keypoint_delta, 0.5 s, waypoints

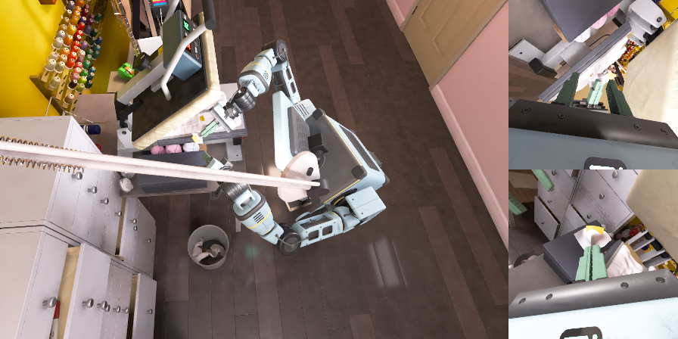R -146 957 663, -75 44 -49, -64 -65 40, 2. L -113 955 544, -45 47 75, -65 -76 9, 47. Camera 1986, 5 88 47, 100 -5 0

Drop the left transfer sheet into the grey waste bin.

R506516472511520509517522495 L496505508499499500499499501
